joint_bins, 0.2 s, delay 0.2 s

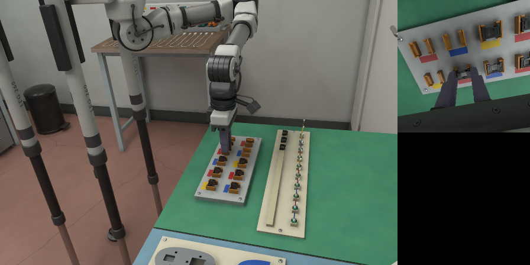R joints -39 95 103 133 95 78 86, 550 -150 836, 0 1 -100, 0 -100 -1, 23. Torso joints 637. Base. Camera 752 -934 1346, -29 82 -50, 95 29 -8

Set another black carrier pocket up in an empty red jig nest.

128 129 126 128 126 129 129 89 128 128 128 128
